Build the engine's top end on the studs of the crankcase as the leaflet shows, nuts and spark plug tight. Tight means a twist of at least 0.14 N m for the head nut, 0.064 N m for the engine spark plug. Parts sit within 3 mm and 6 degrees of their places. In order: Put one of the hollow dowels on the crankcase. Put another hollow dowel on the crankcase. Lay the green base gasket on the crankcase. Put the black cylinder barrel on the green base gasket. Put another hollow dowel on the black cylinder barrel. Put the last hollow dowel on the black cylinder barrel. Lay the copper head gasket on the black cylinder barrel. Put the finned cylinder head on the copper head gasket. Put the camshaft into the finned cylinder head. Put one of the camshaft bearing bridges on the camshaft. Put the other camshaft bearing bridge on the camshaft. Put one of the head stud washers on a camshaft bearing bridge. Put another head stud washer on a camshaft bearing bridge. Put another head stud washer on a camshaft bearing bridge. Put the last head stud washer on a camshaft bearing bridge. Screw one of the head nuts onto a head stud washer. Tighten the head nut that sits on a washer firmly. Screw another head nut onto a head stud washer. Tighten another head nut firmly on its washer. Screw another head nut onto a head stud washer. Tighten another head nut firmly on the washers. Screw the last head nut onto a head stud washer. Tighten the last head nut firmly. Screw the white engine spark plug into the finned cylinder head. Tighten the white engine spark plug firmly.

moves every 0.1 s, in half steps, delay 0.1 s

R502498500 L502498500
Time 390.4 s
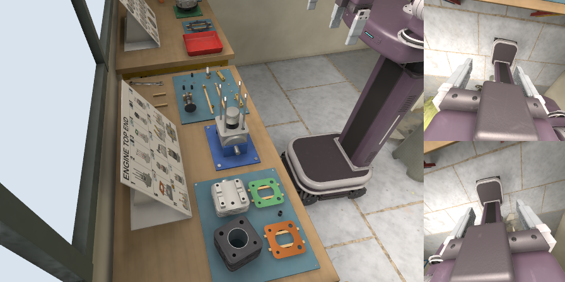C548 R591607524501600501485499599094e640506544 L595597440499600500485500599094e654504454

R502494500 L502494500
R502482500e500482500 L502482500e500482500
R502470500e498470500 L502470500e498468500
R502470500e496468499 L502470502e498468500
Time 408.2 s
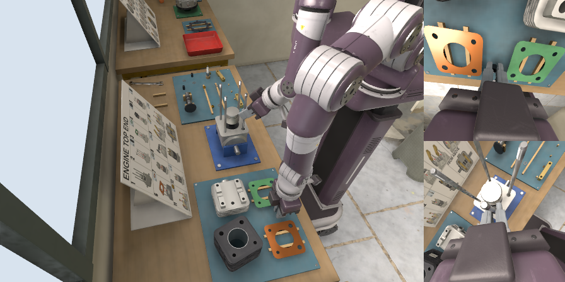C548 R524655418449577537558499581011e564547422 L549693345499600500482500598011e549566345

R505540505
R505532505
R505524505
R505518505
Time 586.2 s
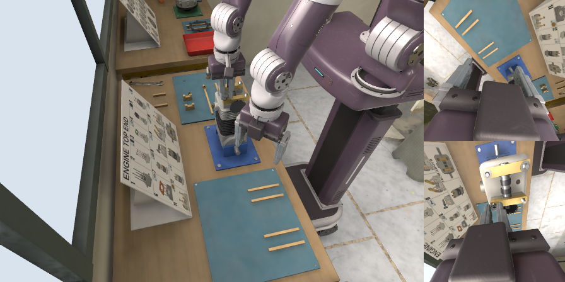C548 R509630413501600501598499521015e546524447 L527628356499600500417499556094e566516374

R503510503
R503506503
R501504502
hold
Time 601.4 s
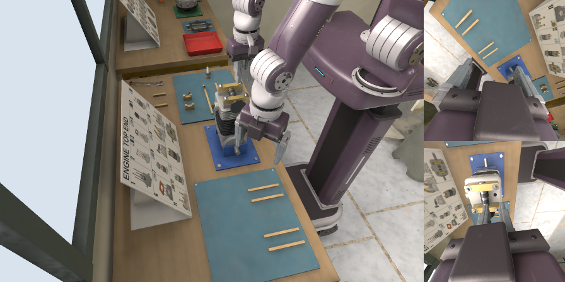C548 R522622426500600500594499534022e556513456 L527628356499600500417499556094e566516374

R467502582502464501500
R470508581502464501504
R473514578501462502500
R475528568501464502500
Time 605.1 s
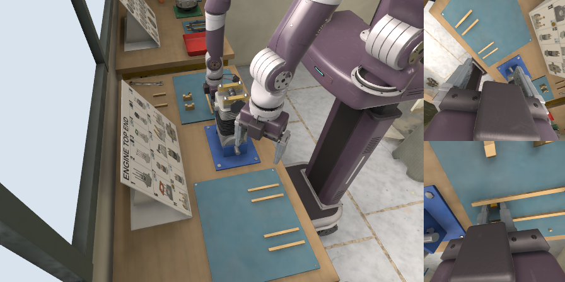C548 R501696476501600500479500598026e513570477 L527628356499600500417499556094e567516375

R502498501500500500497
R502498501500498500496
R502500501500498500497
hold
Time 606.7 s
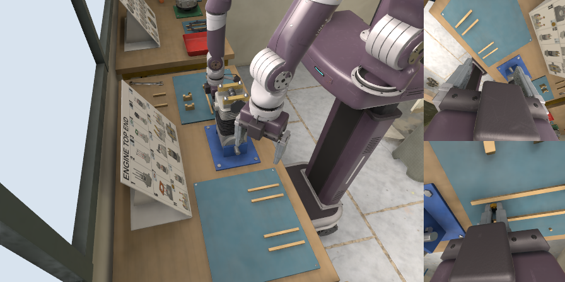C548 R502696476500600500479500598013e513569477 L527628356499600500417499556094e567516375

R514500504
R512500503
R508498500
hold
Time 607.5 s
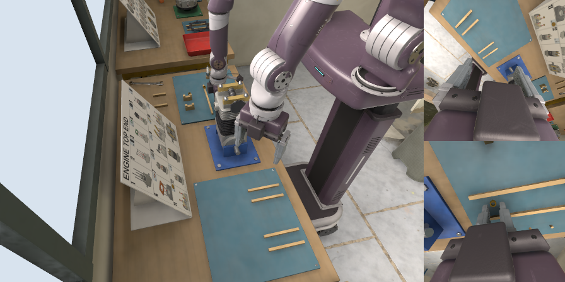C548 R505696477500600500479500598025e515569477 L527628356499600500417499556094e567516375

hold
R500498500
R498498499e506502500
R494498498e508504500
R492498500
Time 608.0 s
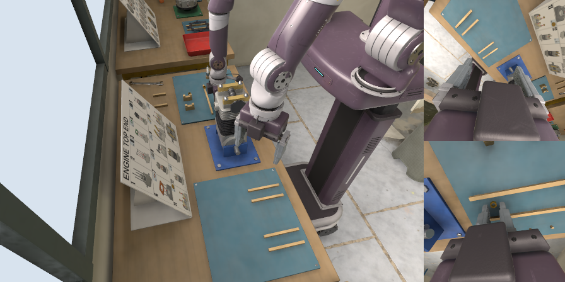C548 R504696476500600500479500598025e515570477 L527628356499600500417499556094e567517375

R490498499
R488498497
R492500498
R496500499
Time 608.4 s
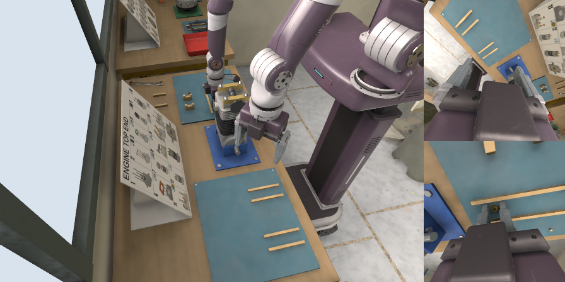C548 R502696476500600500479500598025e515570477 L527628356499600500417499556094e567517375

hold
hold
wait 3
R502498501500500500493
hold
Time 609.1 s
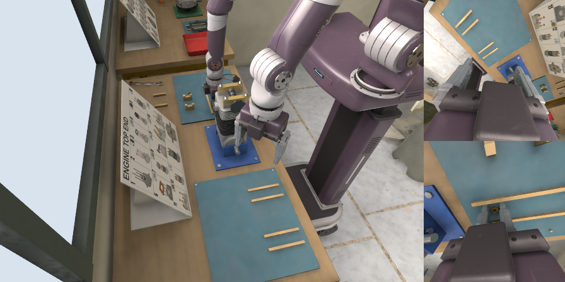C548 R501696476500600500479500598025e515570477 L527628356499600500417499556094e567517375

R502498501500500500493
hold
R502498501500500500495
hold
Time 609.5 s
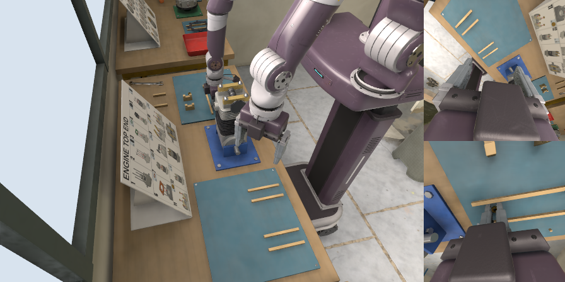C548 R502696476501600500479500598013e515570477 L527628356499600500417499556094e567517375

hold
R500498500500500500504
hold
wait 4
R502492499500498500500
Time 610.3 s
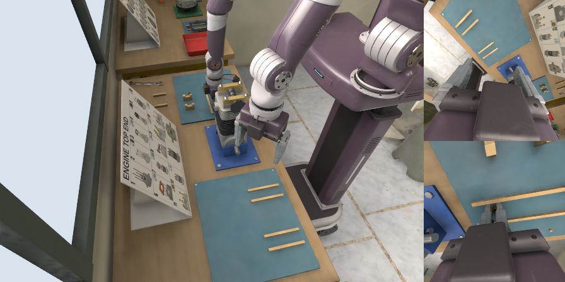C548 R501696476501600500479500598012e515570477 L527628356499600500417499556094e567517375

R505482497
R509468490500496500500
R511452482500494500500
R514434473500490500500
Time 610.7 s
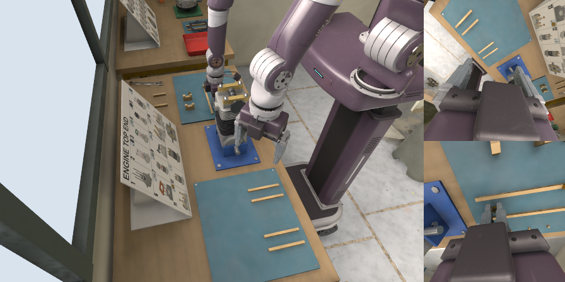C548 R502691474500600500476500597012e516566476 L527628356499600500417499556094e567517375

R518422465501488498500
R519428468501482498500
R516440471501476498500
R513450476500470500500
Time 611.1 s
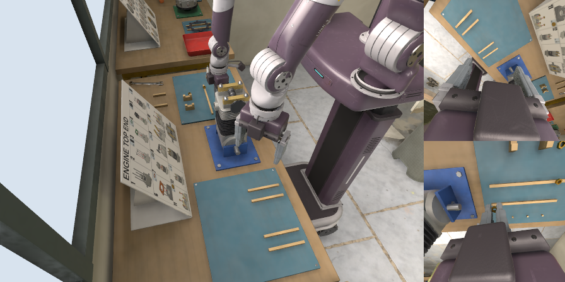C548 R506676468500600501465500594012e521552471 L527628356499600500417499556094e567517375

R512458480501464498500
R511462484499462498500
R509464484498464499500
R510466486500466500500
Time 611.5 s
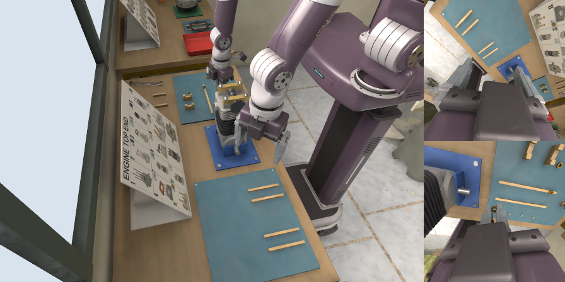C548 R508667463501600500442500581012e525543468 L527628356499600500417499556094e567517375

R510468486500466500500
R508470486500464500500e511486497 Le489492495
R508472488501466498500e520482495
R508472488500466500500e520482495
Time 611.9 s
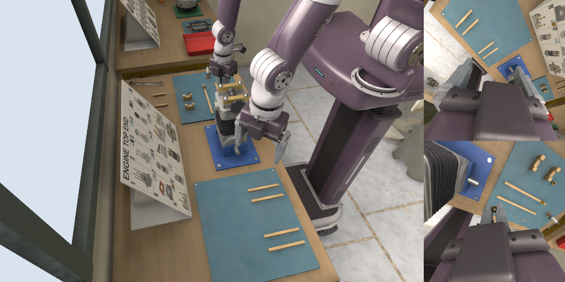C548 R509660460501600501423500563012e530537467 L527628356499600500417499556094e567516375

R509470488500466500500e520480495
R508466488500466500500e516474494 Le500498500
R508470486500466500500
R510470486500466500500
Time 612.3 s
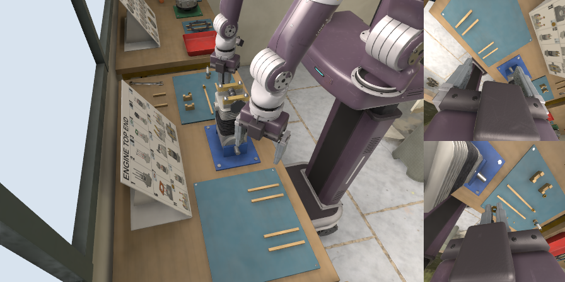C548 R511654457500600501409500542012e534532466 L527628356499600500417499556094e566516375

R508470488500466500500
R508470488501466498500
R508468486501466498500
R510468486498466499500
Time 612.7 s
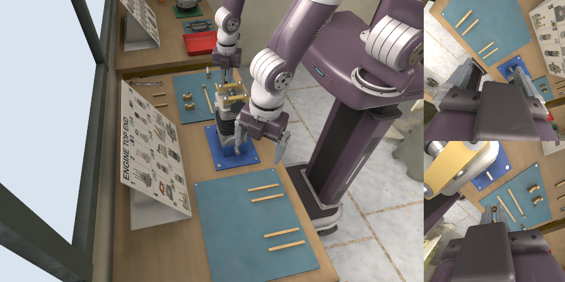C548 R512647454501600501401501517012e538527465 L527628356499600500417499556094e566516374

R509468488498466499500
R508470488500466500500
R508470488500466500500
R508470486500466500500
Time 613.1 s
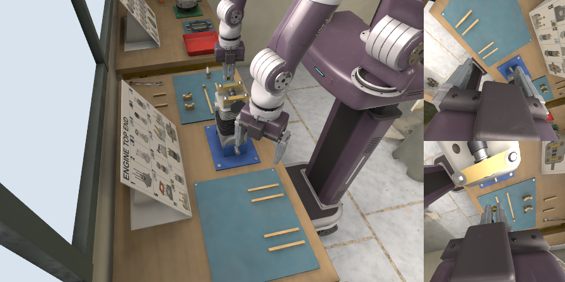C548 R514641451500600501400501490012e543522464 L527628356499600500417499556094e566516375

R510470486500466500500
R510468486500466500500
R509468488501466498500
R508468488501466498500
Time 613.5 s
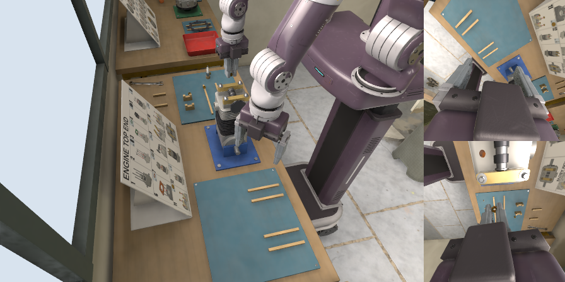C548 R515634448500600501406501465012e547518464 L527628356499600500417499556094e566516374

R508470486500466500500
R511476484500466500500
R511480484498466499500
R511480484498466499500
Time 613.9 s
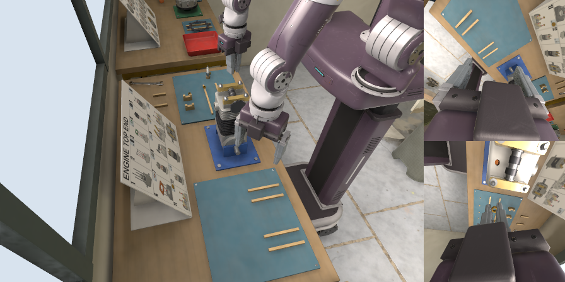C548 R517629444500600501419501442012e551515464 L527628356499600500417499556094e566516374

R511482482500466500500
R511484482500466500500
R509488482500466500500
R509490482500466500500
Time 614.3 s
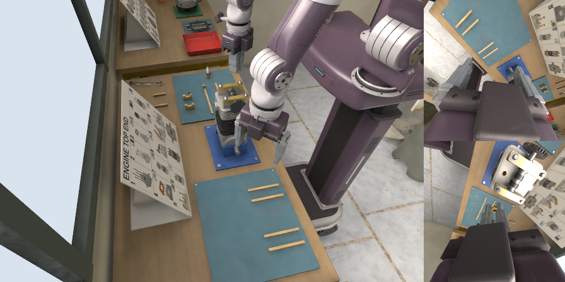C548 R519625440500600501436501423012e554513464 L527628356499600500417499556094e566516374

R511494484500466500500
R510500486498466499500
R510502486498466499500
R509504488500466500500
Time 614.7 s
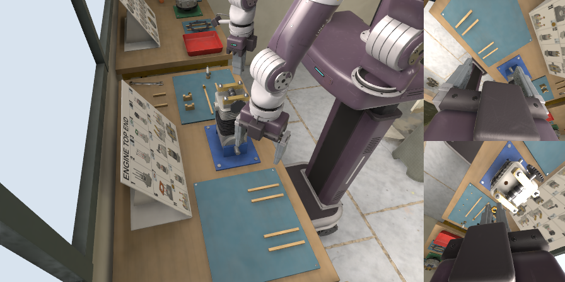C548 R521625437500600501459501409012e555513462 L527628356499600500417499556094e566516374

R508506488500466500500
R506508491500466500500
R505508495498466499500
R505506497498466499500
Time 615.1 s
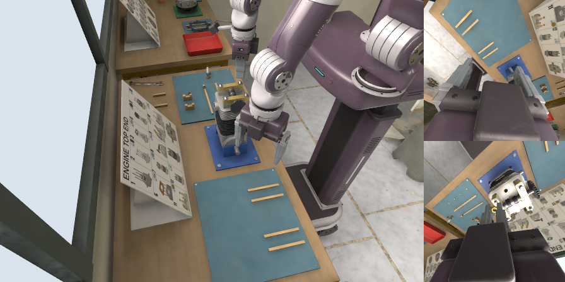C548 R522626434500600501484501401012e555514460 L527628356499600500417499556094e566516374

R502506499500466500500
R502508501500466500500
R502508501500468500500
R502504501499480502500
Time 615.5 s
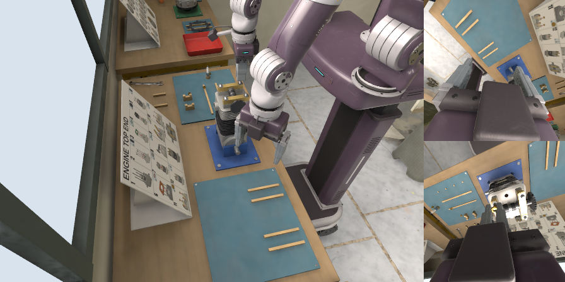C548 R522628434501600501509501400012e554515459 L527628356499600500417499556094e566516374

hold
hold
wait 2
R501500502
R501502502
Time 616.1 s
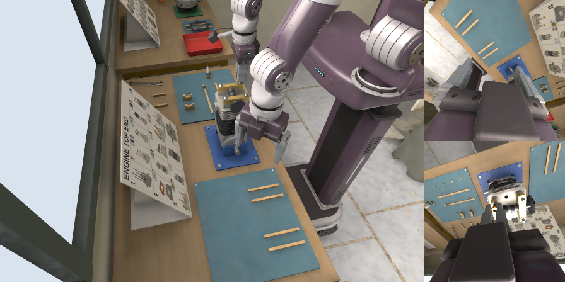C548 R522629433500600501515501401012e554515459 L527628356499600500417499556094e566516374

R502504501
R502506501499500498500
R502508501
R501508502500500500500
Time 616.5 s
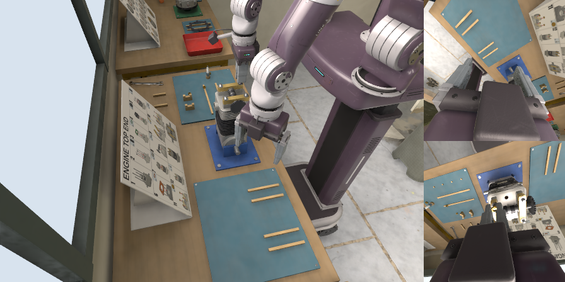C548 R522630433501600501515501401012e553516458 L527628356499600500417499556094e566516374

R501504502
R501502502499508502500
R501500502500544500500
R501500502500584500500
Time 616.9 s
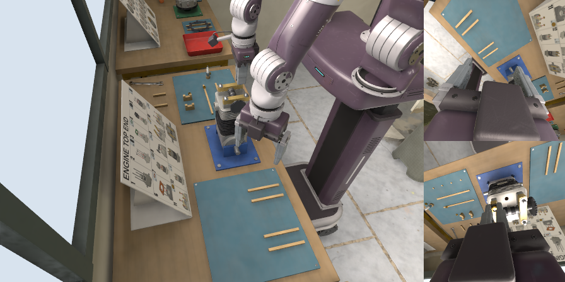C548 R522631433501600501513500401012e553517458 L527628356499600500417499556094e566516374

R501500502500600500500
R501500502500604500500
R501500502500604500500
R501500502500606500500
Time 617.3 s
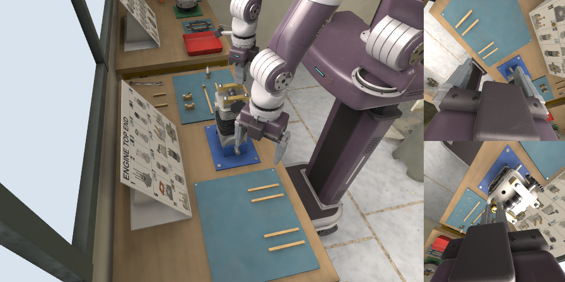C548 R522631433501600500447501415012e553517458 L527628356499600500417499556094e566516374

R501500504501604498500
R501500504501604498500
R501500504502606501500
R501500504502606501500
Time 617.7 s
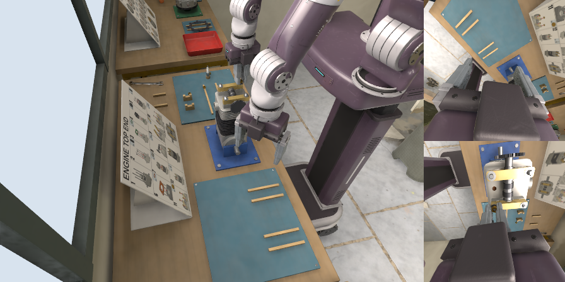C548 R522631433501600500402501479012e553517458 L527628356499600500417499556094e566516374

R501498504500604500500
R501498502500604500500
R501498502500606500500
R503498503500606500500
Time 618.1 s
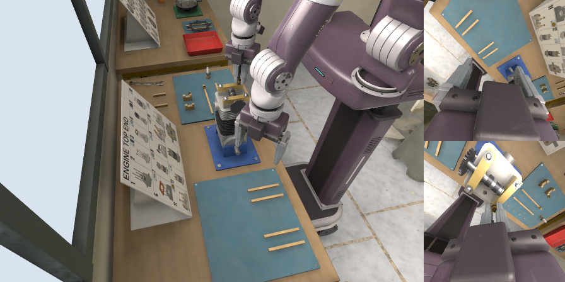C548 R522631433500600501416500555012e553517458 L527628356499600500417499556094e566516374

R503498503500604500500
R503498503501604498500
R503498503501606498500
R503498503500604500500
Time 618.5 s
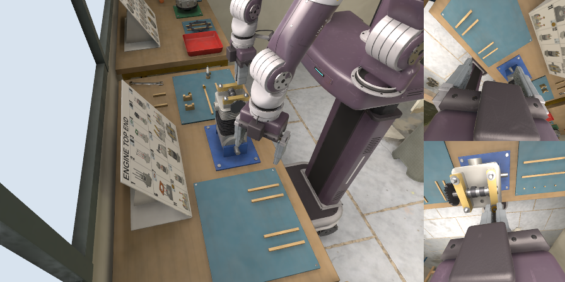C548 R522631433501600501480499598012e553517458 L527628356499600500417499556094e566516375

R503498503500604500500
R503498503500604500500
R503498503500606500500
R501498502500606500500
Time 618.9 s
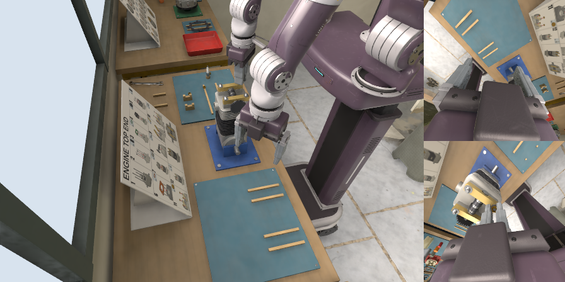C548 R522631433501600501556499583012e553517458 L527628356499600500417499556094e567516375

R501498502500604500500
R501498502500604500500
R501498502500604500500
R501498502500598500500
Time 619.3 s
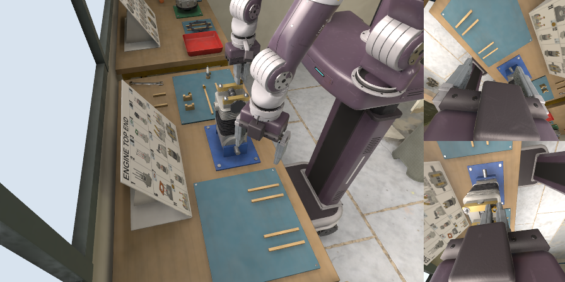C548 R522631433501600500598499518012e553517458 L527628356499600500417499556094e567516375

R501498502500562500500
hold
hold
hold
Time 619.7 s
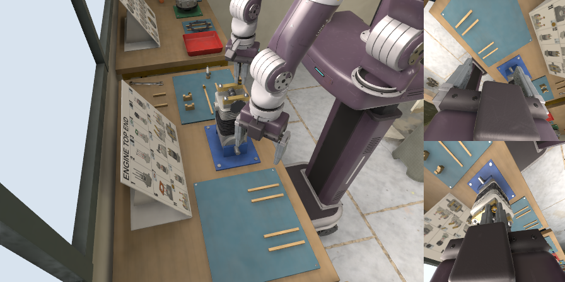C548 R522631433501600500596499472012e553517458 L527628356499600500417499556094e566516374

R501498502500500500510
R501498502500500500508
hold
hold
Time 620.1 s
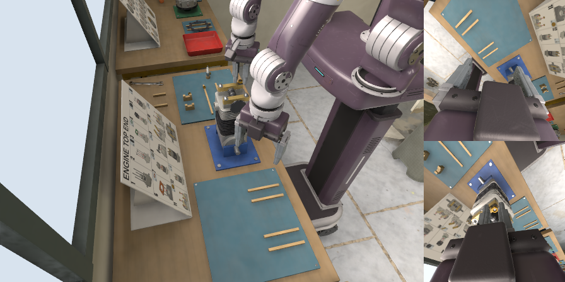C548 R522631433501600500596499472020e553517458 L527628356499600500417499556094e566516374

R502498501500476500500
R502498501500434500500
R502498501500404500500
R501498502500394500500
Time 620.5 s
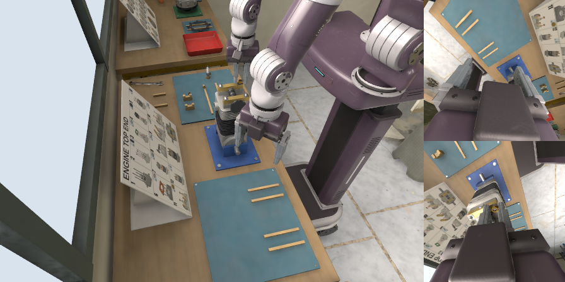C548 R522631433501600501600499504020e553517458 L527628356499600500417499556094e566516374

R501498502500392500500
R501498502498394499500
R501500502498394499500
R503500503500394500500
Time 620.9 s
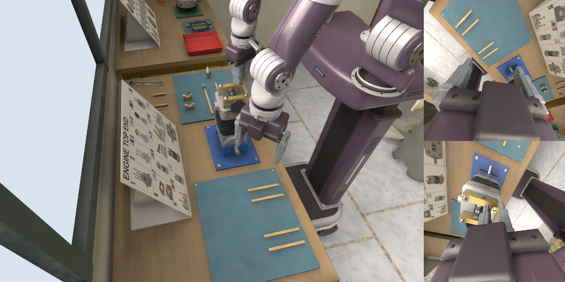C548 R522631433501600501567499575020e553517458 L527628356499600500417499556094e566516374

R504498501499392502500
R502498501500394500500
R501498502500394500500
R501498502498394499500
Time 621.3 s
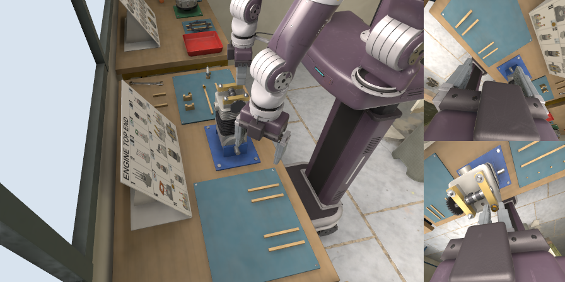C548 R522631433501600501492499600020e553517458 L527628356499600500417499556094e566516374

R501498502500394500500
R501498502500394500500
R502498501500392500500
R502498501500392500500
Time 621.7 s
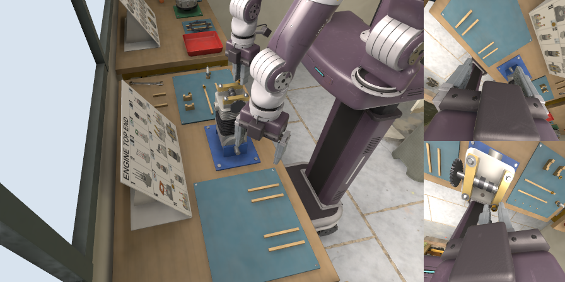C548 R522631433501600501423500563020e553516458 L527628356499600500417499556094e566516374

R502498501500394500500
R501498502498394499500
R501498502498394501500
R501500502499392502500
